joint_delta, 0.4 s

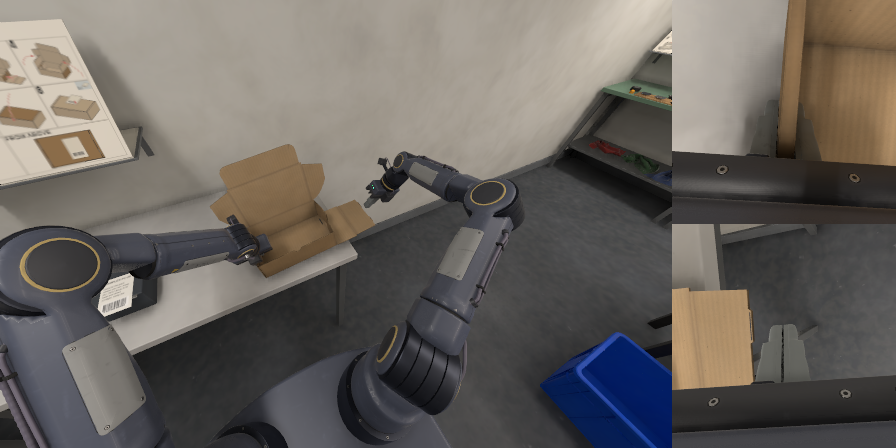R joints 55 50 46 66 -28 60 -17, 575 -439 49, 32 35 -88, 4 -93 -36, 0. L joints -17 50 9 97 109 -29 -99, 557 -3 23, 46 -12 -88, -1 -99 13, 9. Torso joints 411. Base. Camera 43 -37 663, 60 -30 -74, -45 -90 0

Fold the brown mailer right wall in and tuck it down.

R491524486517492452506505 L498500489508481522523498 B500500500
